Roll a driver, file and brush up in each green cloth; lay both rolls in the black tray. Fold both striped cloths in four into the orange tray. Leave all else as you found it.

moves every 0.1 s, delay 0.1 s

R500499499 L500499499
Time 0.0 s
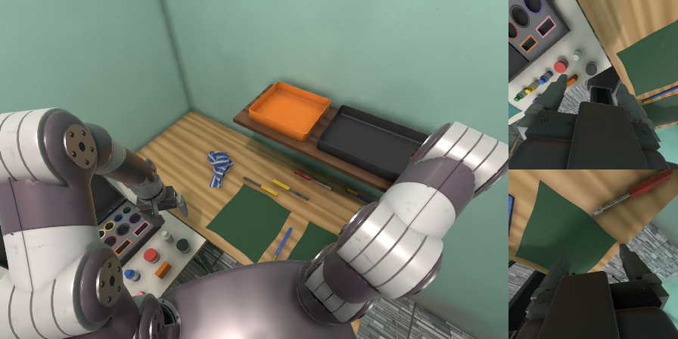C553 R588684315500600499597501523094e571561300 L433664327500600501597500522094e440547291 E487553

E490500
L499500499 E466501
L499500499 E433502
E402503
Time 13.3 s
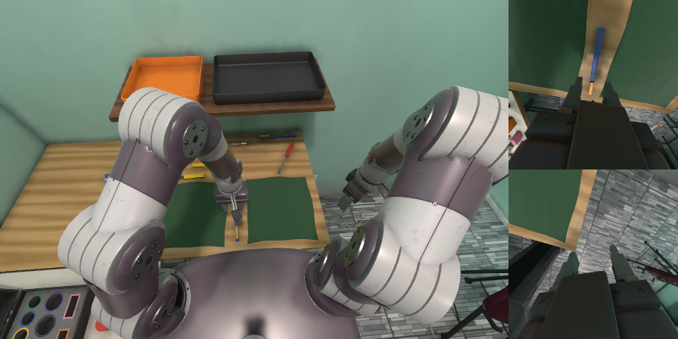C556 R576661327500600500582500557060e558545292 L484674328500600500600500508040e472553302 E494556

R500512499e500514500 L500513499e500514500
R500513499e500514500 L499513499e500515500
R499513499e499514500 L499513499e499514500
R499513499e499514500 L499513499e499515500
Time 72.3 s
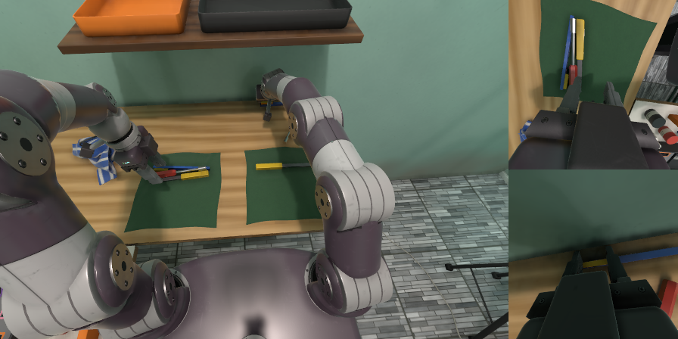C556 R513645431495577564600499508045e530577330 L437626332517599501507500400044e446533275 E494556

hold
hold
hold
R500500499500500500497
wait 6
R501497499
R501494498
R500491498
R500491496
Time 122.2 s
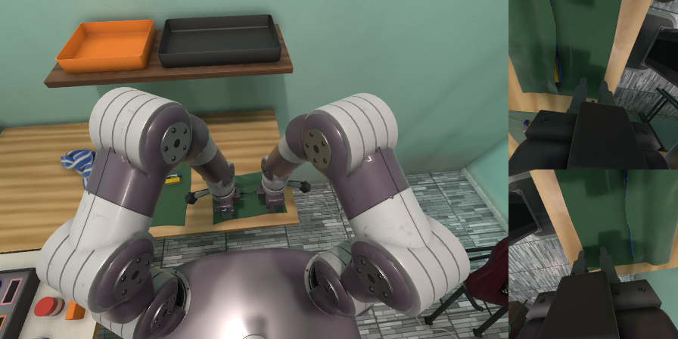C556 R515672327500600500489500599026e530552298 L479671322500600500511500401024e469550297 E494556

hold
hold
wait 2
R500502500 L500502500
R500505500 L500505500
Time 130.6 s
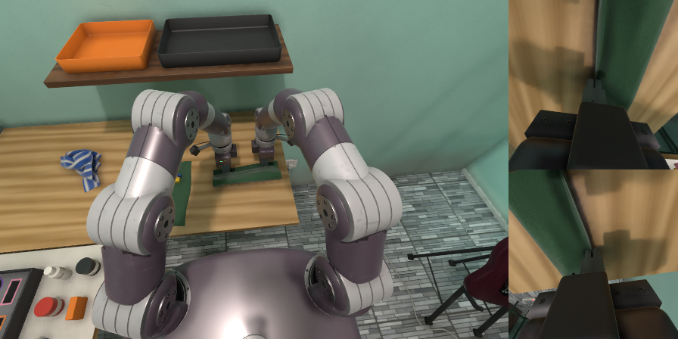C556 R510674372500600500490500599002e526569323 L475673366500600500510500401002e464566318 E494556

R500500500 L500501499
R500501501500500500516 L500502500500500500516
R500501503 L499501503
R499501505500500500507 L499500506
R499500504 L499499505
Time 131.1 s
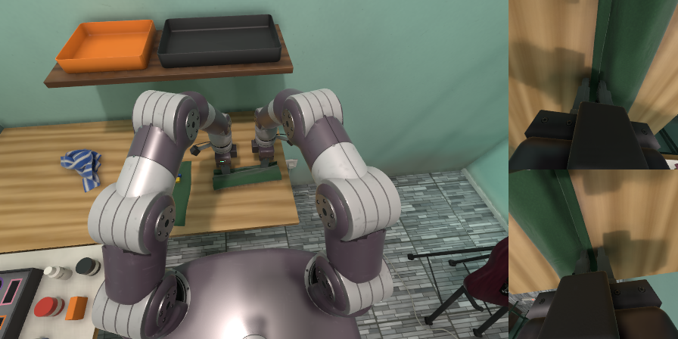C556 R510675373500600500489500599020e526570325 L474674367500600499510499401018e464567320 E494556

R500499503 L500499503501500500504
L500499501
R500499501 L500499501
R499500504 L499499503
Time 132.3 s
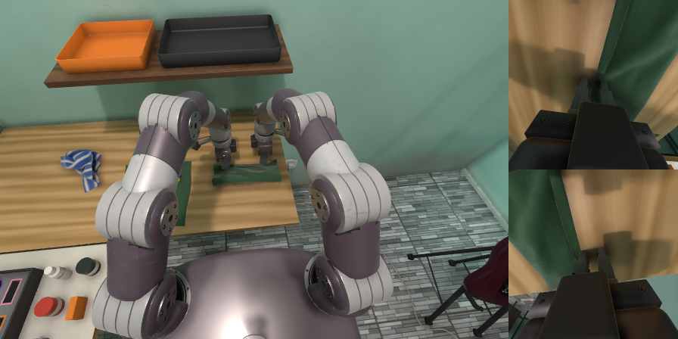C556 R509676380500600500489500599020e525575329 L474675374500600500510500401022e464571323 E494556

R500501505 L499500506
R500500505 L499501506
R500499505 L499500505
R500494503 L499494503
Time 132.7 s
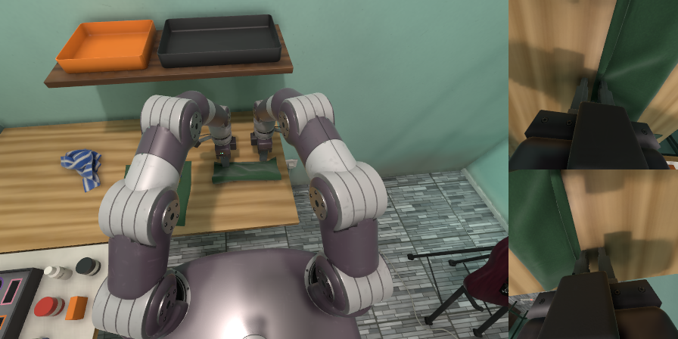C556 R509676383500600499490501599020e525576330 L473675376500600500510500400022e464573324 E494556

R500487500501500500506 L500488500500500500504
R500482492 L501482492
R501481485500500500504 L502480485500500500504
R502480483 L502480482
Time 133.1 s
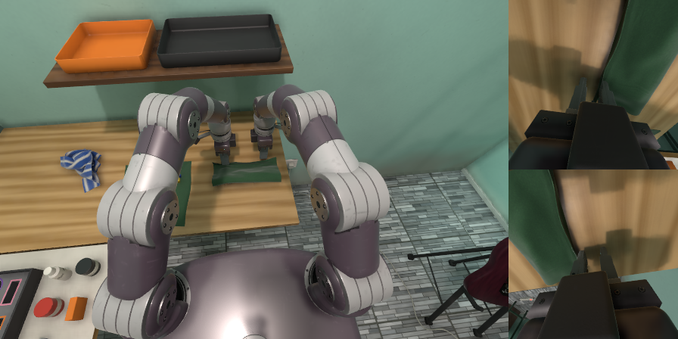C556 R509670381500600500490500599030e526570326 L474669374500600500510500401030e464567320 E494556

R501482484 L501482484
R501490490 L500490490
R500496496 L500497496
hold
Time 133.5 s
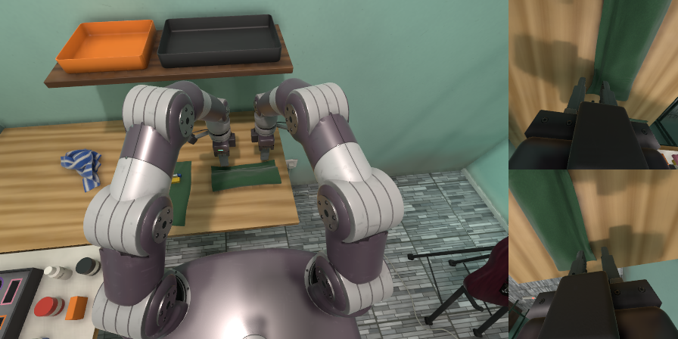C556 R510664376500600500490500599030e527565323 L474663370500600500510500401030e463562317 E494556

hold
R491495491500505500497 L493496495500504500497
R482491482500510500495 L486492491501509500496
R478489478500511500500 L483491490501511499500
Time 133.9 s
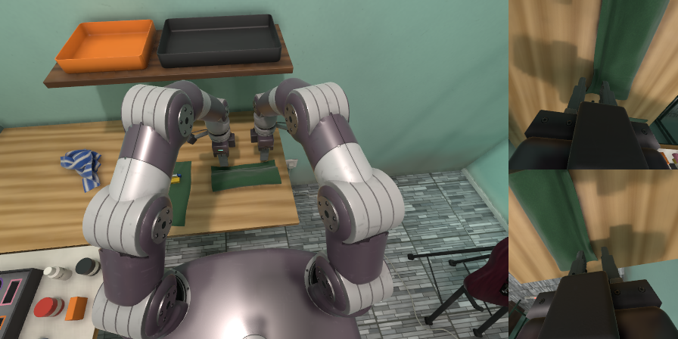C556 R507663373500600500495500600025e525563319 L472663368500600500505500400026e461560315 E494556

R480491479500510500500 L484492491500510500500
R488495488500506500500 L491496494500506500500
R497498496 L497498498500502500500
hold
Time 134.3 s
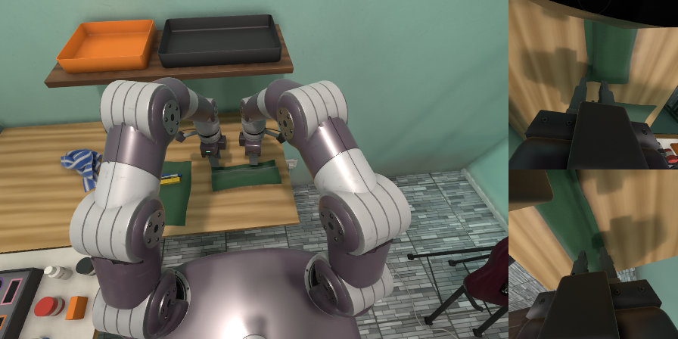C556 R500660367501600501507499600025e523560316 L467660366501600501494501400026e459557313 E494556

hold
hold
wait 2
L501499499
hold
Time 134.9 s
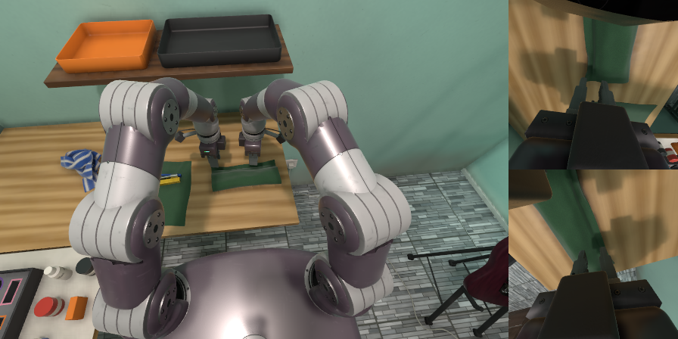C556 R500660367500600500507500600025e523560316 L467660366500600500494500400026e459557313 E494556

hold
hold
B501503505
B503513518
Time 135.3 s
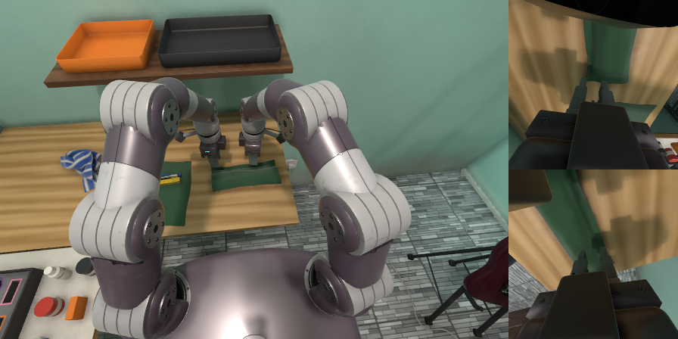C556 R500660367500600500507500600025e522560316 L467660366500600500494500400026e459557313 E494556

B506526535
B508537550
L495501499 B509543558
B509543559
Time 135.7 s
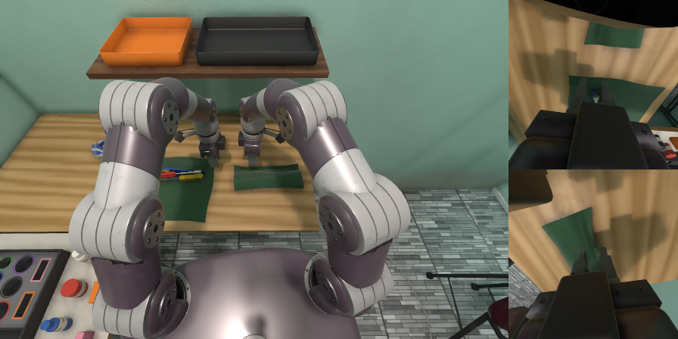C556 R500660367500600500506500600025e523561316 L466660365500600500494500400026e459558313 E494556

B508537552
B506527539
B503514520
hold
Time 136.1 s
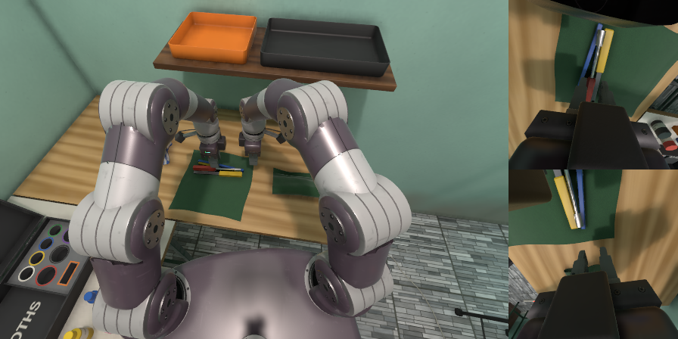C556 R502660367501600500507500600025e525560316 L468660365501600500494500400026e461557313 E494556

hold
hold
hold
hold
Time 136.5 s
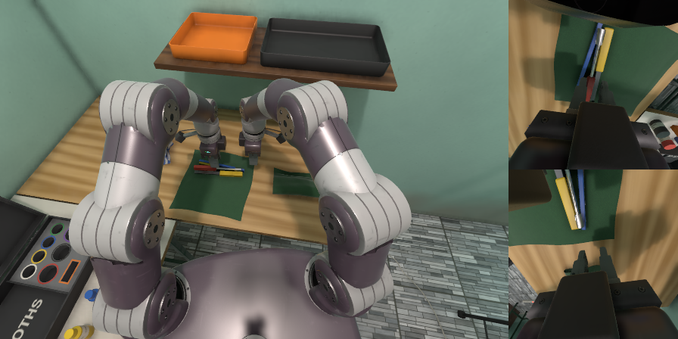C556 R500660367500600500507500600025e523560316 L467660366500600500494500400026e459557313 E494556

hold
hold
R500500500 L499500501
R494503505500502500500 L493503510500502500500
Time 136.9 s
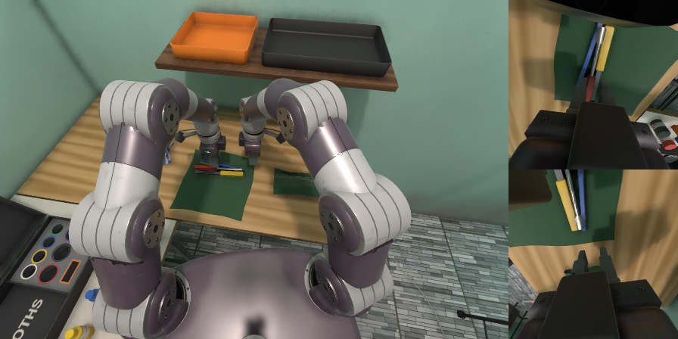C556 R500660367500600500507500600025e523561316 L466660366500600500494500400026e459558313 E494556

R487506511500504500500 L486506521500504500500
R485509513500504500500 L482507526500504500500
R485509513500504500500 L482507526500504500500
R485508513500504501500 L483507525501504500500
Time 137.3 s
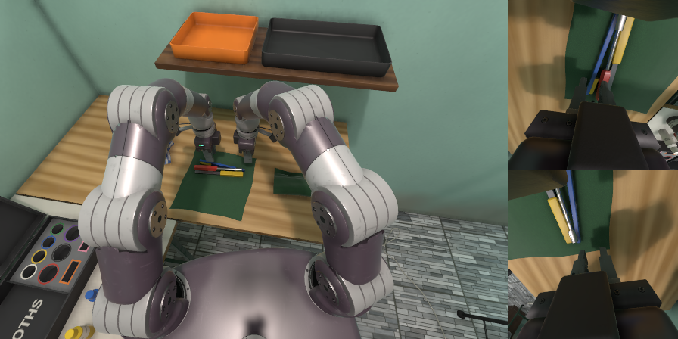C556 R494664372501600499513500599025e519567321 L460664376500600499488499401026e456565320 E494556

R486507512501504501500 L484507523501504500500
R491509508 L489508516
R496510504 L496510508
R499511502 L499510504
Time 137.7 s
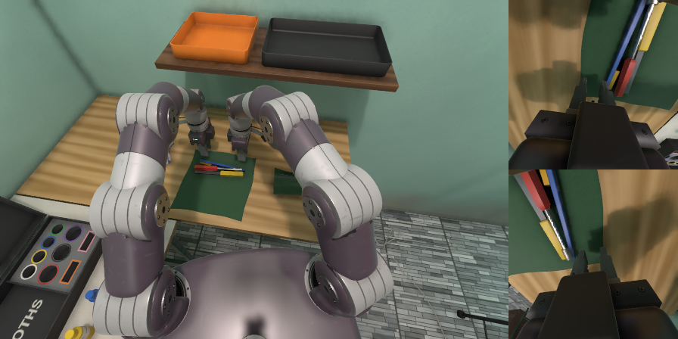C556 R490668376500600500516500599025e516573324 L455668383501600499484499401026e453573325 E494556

R500510502 L499509503
R500505501
L500501500
R500499499
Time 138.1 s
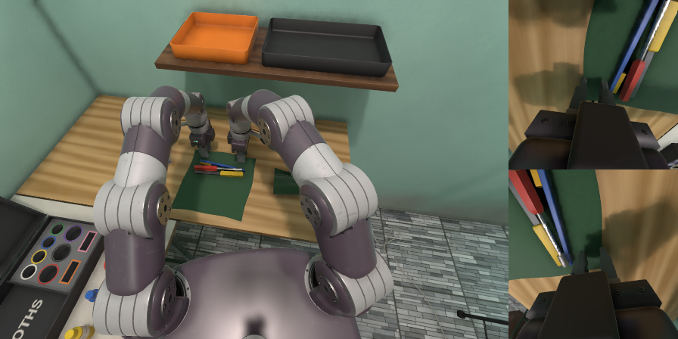C556 R490671377500600500516500599025e516575325 L454671385500600500484500401026e453575327 E494556

hold
R500500499
R500502499 L501502500
R500505499 L501504500
R500506499 L501505500
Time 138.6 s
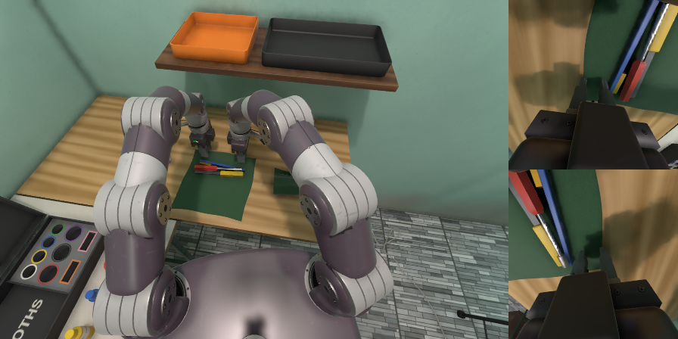C556 R490672377500600500516500599025e515576326 L454672385500600500484500401026e453576327 E494556

R500506499 L501506500500500501500
R500505499 L500506501
R501505499 L500505501
R501503499
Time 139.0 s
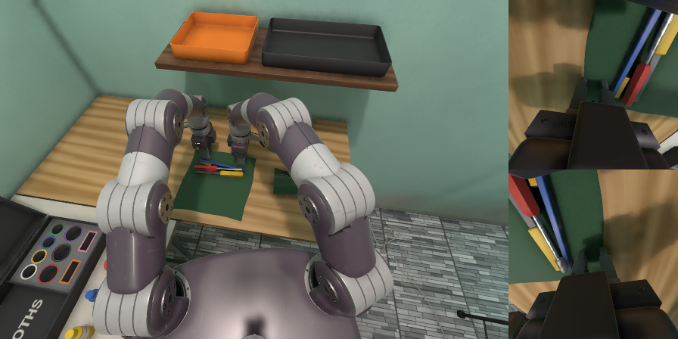C556 R489675377500600500516500599025e515577326 L455674385500600500484500401026e453578328 E494556

hold
L500501499
hold
hold
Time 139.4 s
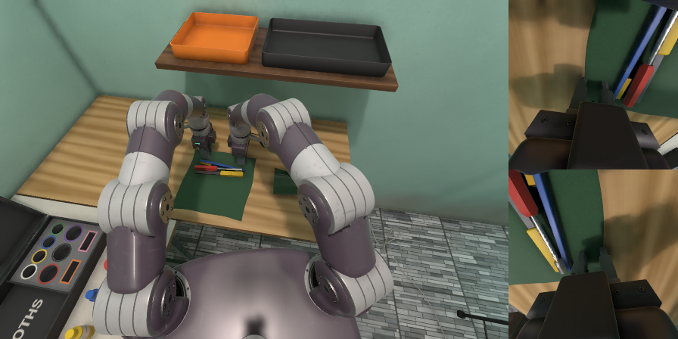C556 R489676378500600500516500599025e515577327 L455675386500600500484500401026e453578328 E494556

R500501497499500500494 L500501497500500500495
R500502496 L500501495
R500502495500500500497 L500501495500500500496
R500502495500500500492 L500501495500500500492
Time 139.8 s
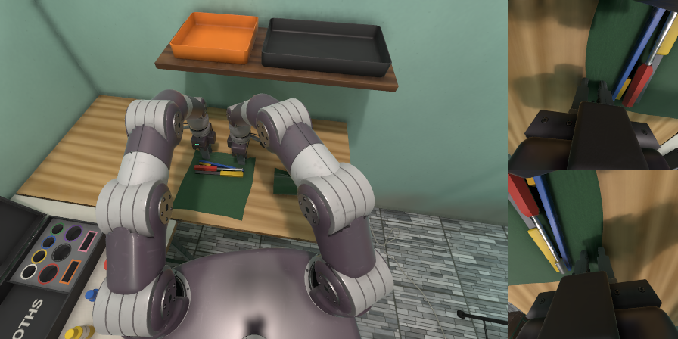C556 R489676377500600500516500599017e515577326 L454675385500600501484501401017e453577328 E494556

R500502495 L499501495
R500502495500500500496 L499501495499500500495
R500502495
L500501497
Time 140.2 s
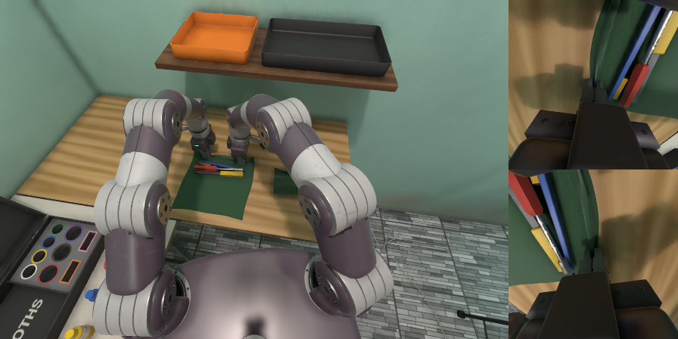C556 R489675376500600501516499599007e515576326 L454675384500600500484500401006e453576327 E494556

hold
hold
R500502497499500500497 L500501498500500500497
hold
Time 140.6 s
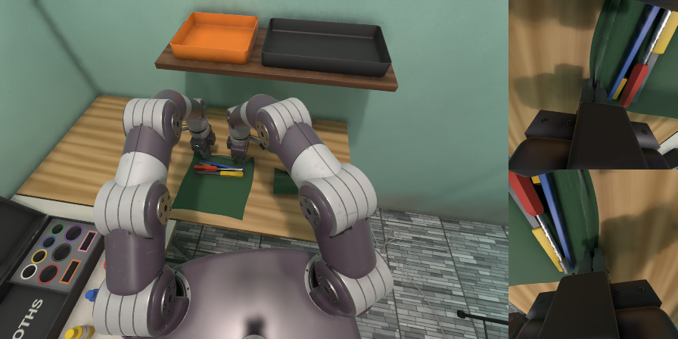C556 R489675375500600500516500599002e515576326 L454675383500600501484501401002e453576327 E494556

hold
R501502498
R501502498500500500497 L500501498499500500497
hold
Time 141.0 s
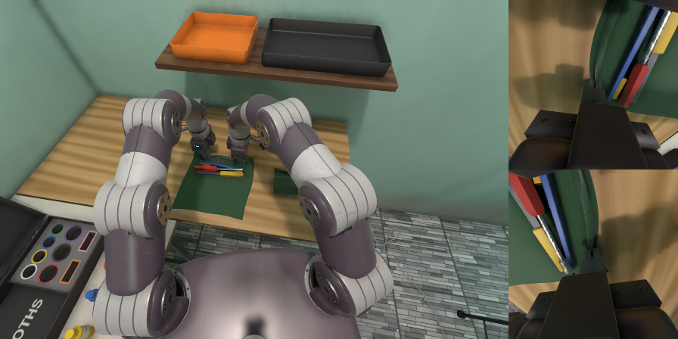C556 R489675375500600501516500599002e515576325 L454675383500600500484500401002e453576327 E494556

hold
hold
R501497497 L500496498
R501492497 L500492497
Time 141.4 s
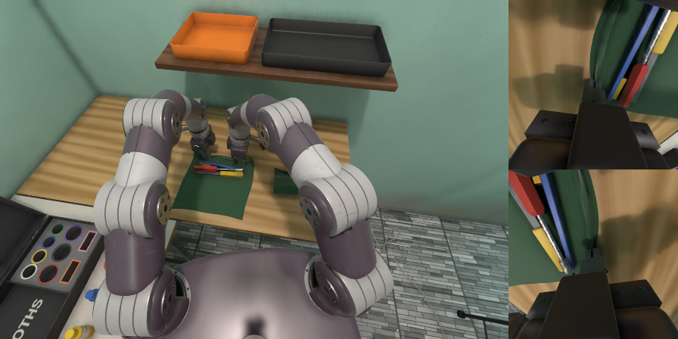C556 R489675375499600500516500599002e515575325 L454674383500600500484500401002e453576327 E494556

R500489497 L500489497
R500488496 L500488496
R500489493 L499489494
R499489491 L499490491
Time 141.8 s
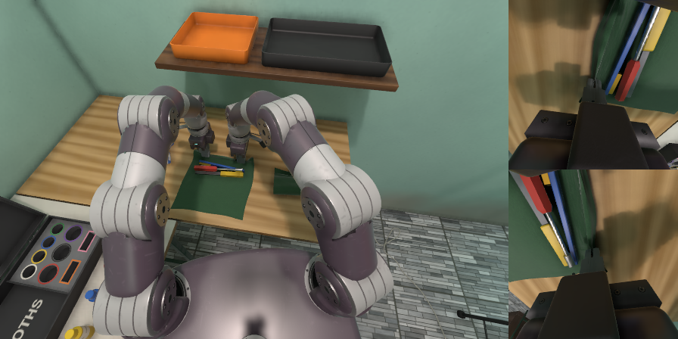C556 R489671373500600500516500599002e515572323 L454670381500600500484500401002e453572325 E494556

R499489489 L499490490
R499490488 L498491490
R499494488 L498494488
R499497488 L498497487
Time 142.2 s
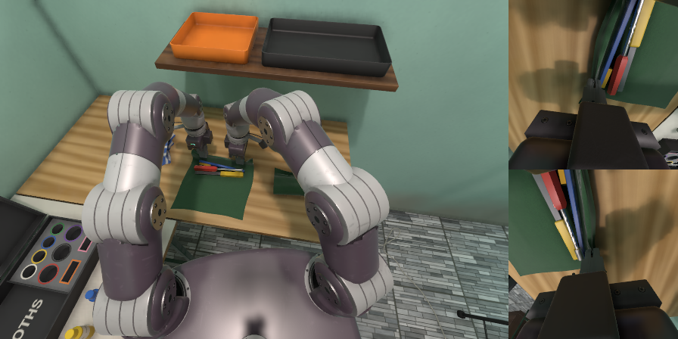C556 R488667369500600501516500599002e516568319 L453667377500600500484500401002e452567322 E494556

R499498487 L498498486
R499498487 L498498486
R499498488 L498498486
R499499487 L498499487
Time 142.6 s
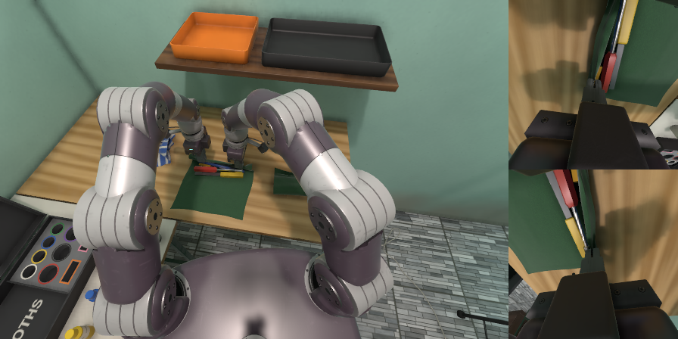C556 R487666363500600500516500599002e515565316 L452666371500600500484500401002e452563318 E494556

R498499488 L498499487
R499500489 L499499489
R499500490 L499500489
R499500490 L498500489
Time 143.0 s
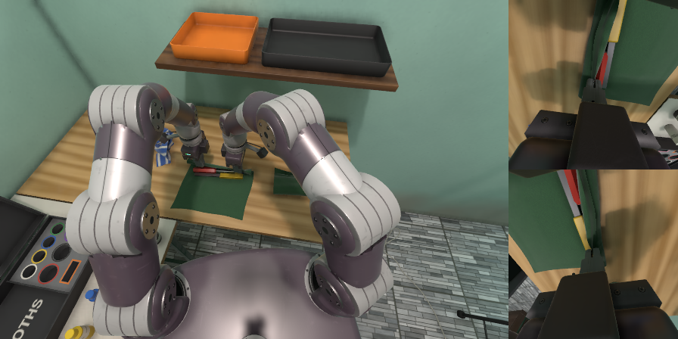C556 R487667359500600500516500599002e515563314 L452666366500600500484500401002e452561316 E494556

R499500490 L498500489
R499500490 L499500488
R499500490 L499500489
R499500491 L498500489
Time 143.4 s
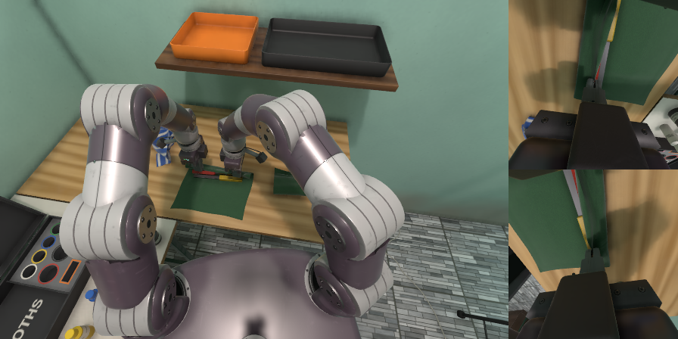C556 R486667355500600500516500599002e515562312 L451667362500600500484500401002e451559314 E494556

R500500494 L499500493
hold
hold
R500499499
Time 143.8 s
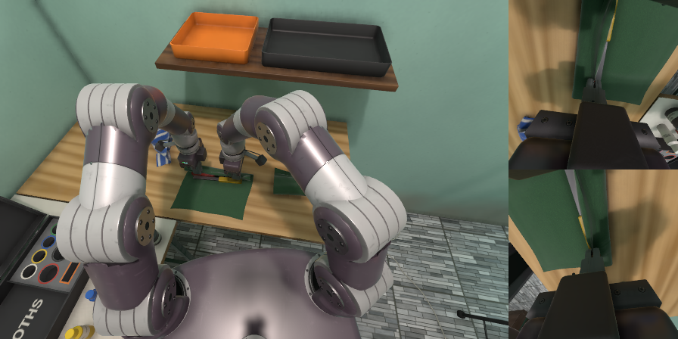C556 R486667353500600500516500599002e515562311 L451667360500600500484500401002e451558313 E494556

hold
hold
R501499499
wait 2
R500502498 L500500499
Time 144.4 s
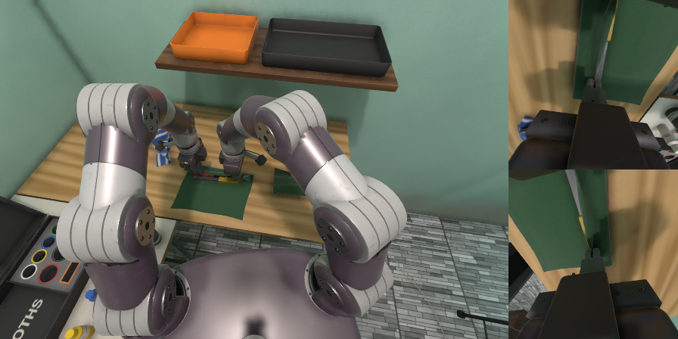C556 R486667353500600500516500599002e515562311 L451667360500600500484500401002e451558313 E494556

R500505498 L500502499
R500506498 L500502499
R501506497 L500502499
R501506497 L500502499
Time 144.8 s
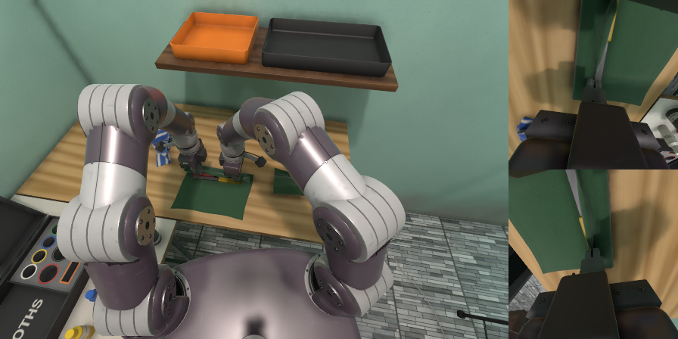C556 R485669353500600500516500599002e514563312 L450668360500600500484500401002e451559314 E494556

R500505497500500500516 L499502498500500500516
R500503495 L499502496
R499501493 L499501493
R500500493 L500499493
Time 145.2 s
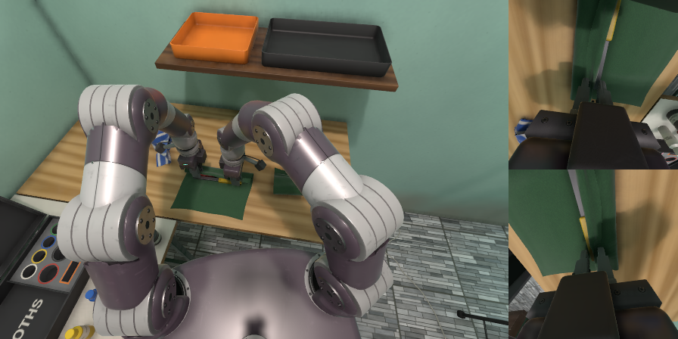C556 R485671351500600500516500599018e513563311 L450669359500600500484500401018e451559313 E494556

R500500495 L500499495
R500500496 L500500496
R499500495 L499500494
R499500494 L499500492
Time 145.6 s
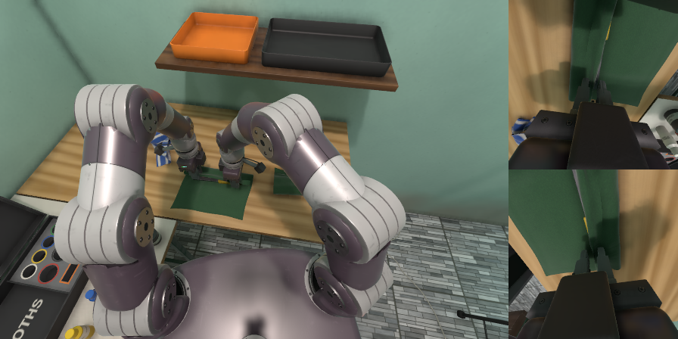C556 R485671349500600500516500599018e513563310 L450669357500600500484500401018e450558312 E494556

R500500493 L500500492
R500500493 L500502493
R499500494 L499504494
R499501494 L499506493
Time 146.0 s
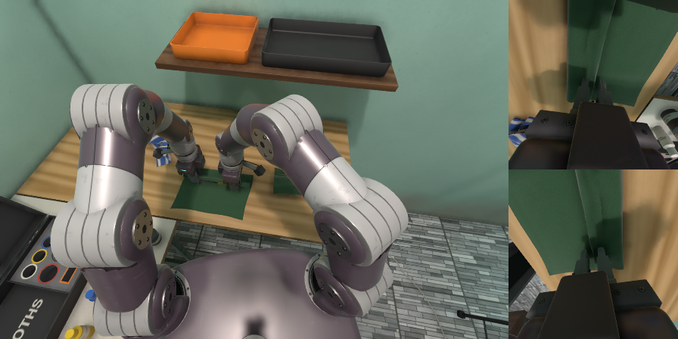C556 R485672347500600500516500599018e513562309 L449669354500600500484500401018e450557311 E494556

R499502494 L499508493
R499503494 L499509492
R499504494 L499510493
R500506494 L499509495
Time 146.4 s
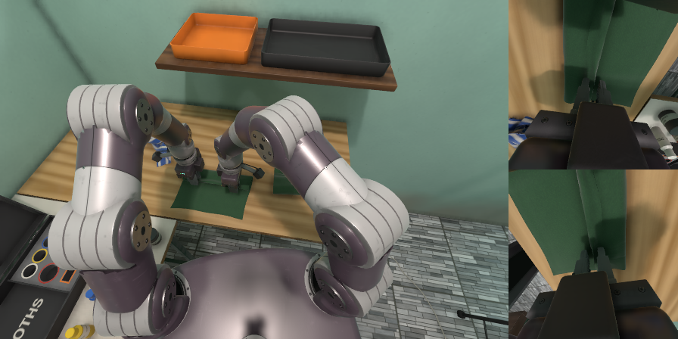C556 R484672345500600501516499599018e512562309 L449671352500600500484500401018e450558312 E494556

R500506492499500500504 L499502493500500500504
R500501491 L499496491
R500494491 L499490491
R499491490 L498488490
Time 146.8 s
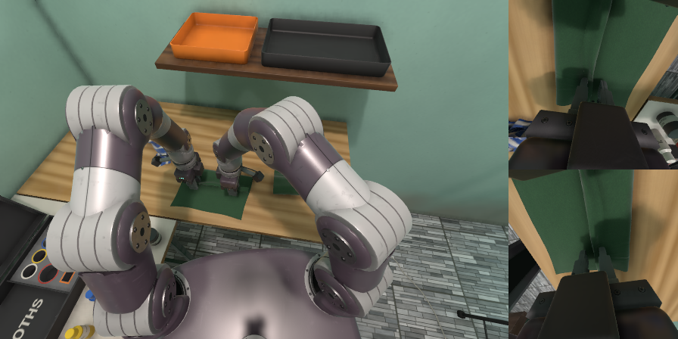C556 R484671342500600501516499599022e513560306 L448671349500600500484500401022e450555309 E494556

R499490489 L498489488500500501503
R499490488 L499491487
R499491488499500500503 L499492487
R499495492 L499495492
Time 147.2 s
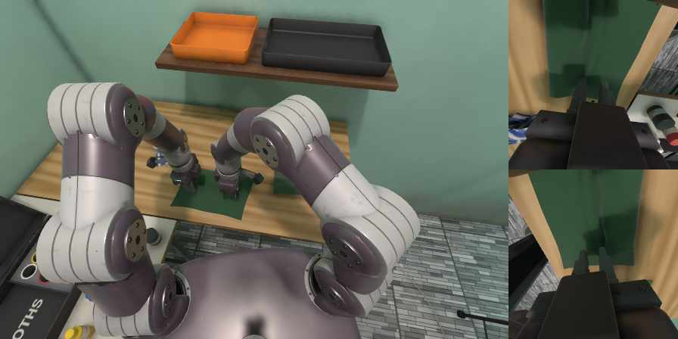C556 R483667337500600500516500599022e514557302 L448667344499600501484500401025e450551304 E494556

hold
hold
L501499499
hold
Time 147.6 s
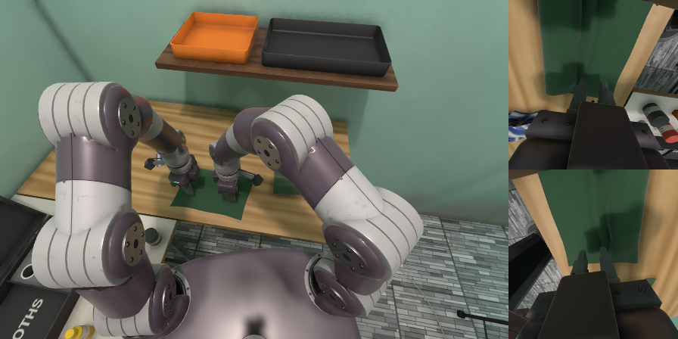C556 R483667336500600499516501599025e514557302 L447666343499600500484500401025e450551303 E494556

hold
hold
hold
R502500506 L502500511
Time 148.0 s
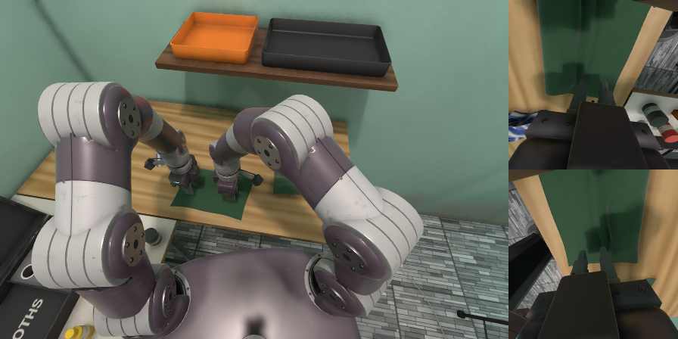C556 R483667336500600499516501599025e514557302 L447666343499600500484500401025e450551303 E494556

R503501513 L504500522
R503502516 L505500526
R503503515 L504501524
R502505509501500500500 L503503515
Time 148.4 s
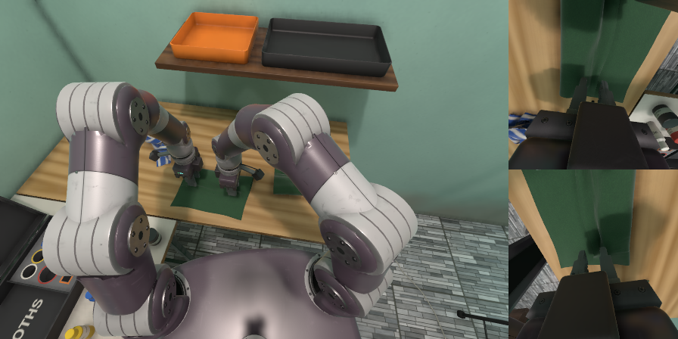C556 R484668342500600499516501599025e514559306 L449667353499600500484500401025e450555309 E494556

R502507504 L502504506
R501507502 L501505503
R501508502 L501505502
L501503500
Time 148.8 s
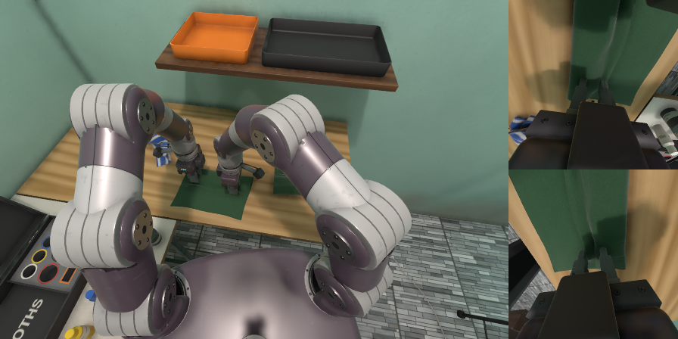C556 R484672344500600500516500599025e513562308 L449669355499600500484500401025e451557312 E494556

hold
L500500499
hold
hold
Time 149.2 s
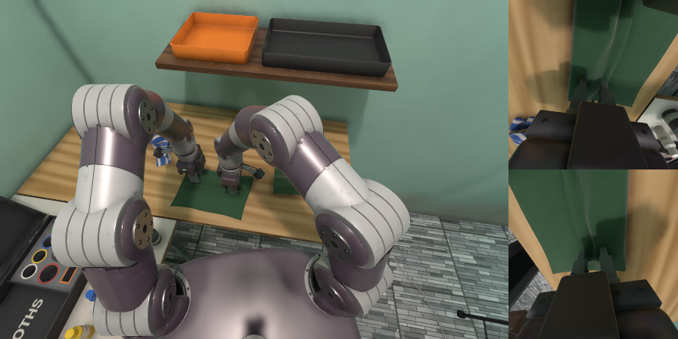C556 R484672344500600500516500599025e513562308 L449669356499600500484500401025e450558312 E494556

R501500502 L501500502
R501500505 L502501505
R501500506 L502501506
R502500506 L501501506
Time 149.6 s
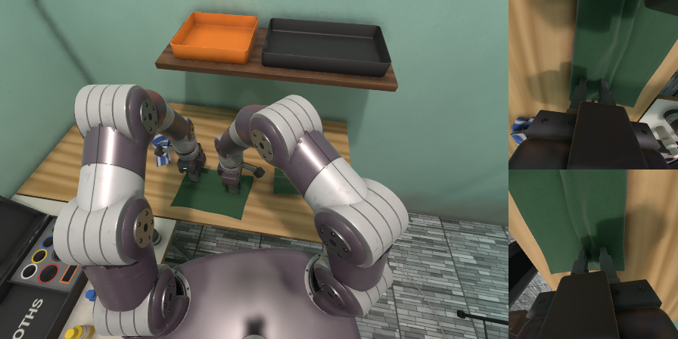C556 R484672346500600500516500599025e513562309 L450669358499600500484500401025e451558313 E494556

R502500507 L501501506
R502499506 L502500506
R501494502 L501496503
R500489499 L500492499
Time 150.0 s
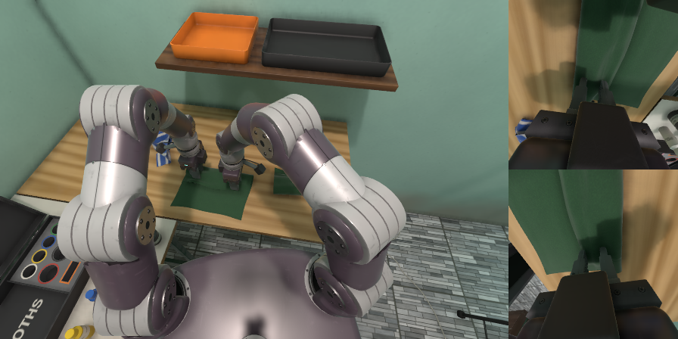C556 R485671348500600500516500599025e513562310 L450669360499600500484500401025e451559314 E494556

R500486498 L500489497
R500486495 L500489495
R498492486 L498494484
R496498477 L496499473
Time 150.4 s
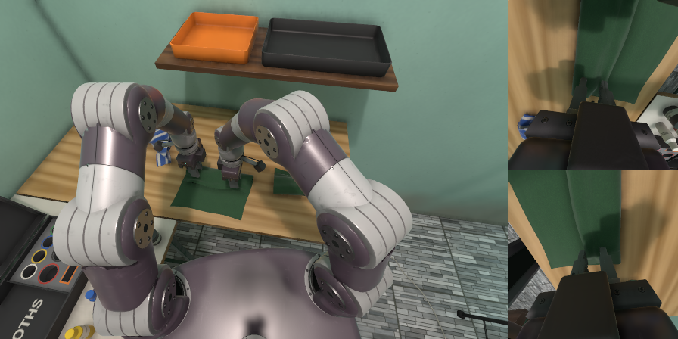C556 R484666346500600500516500599025e514559307 L450665357499600500484500401025e451556310 E494556

R496501472 L495500467
R496501471 L495500466
R496501471 L495501467
R496502473 L495502469
